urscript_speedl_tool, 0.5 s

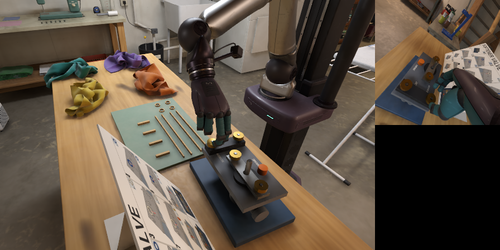R 70 346 429, 0 100 -4, 33 -4 -94, 33, tips 15 23 124, 24 71 125, 6 70 125, -10 40 66, -21 39 60. Base. Camera 492, 1 59 80, 100 -1 0

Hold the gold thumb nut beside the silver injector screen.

speedl(in_tool([-0.001, -0.002, 0.004, 0.01, 0.00, -0.16]), a=5)
rq_move(169)
set_thumb([0.000, 0.000, 0.000])
set_index([0.000, 0.000, 0.000])
set_middle([0.000, 0.000, 0.000])
set_ring([0.000, 0.000, 0.000])
set_little([0.000, 0.000, 0.000])
set_base([0.000, 0.000, 0.000])
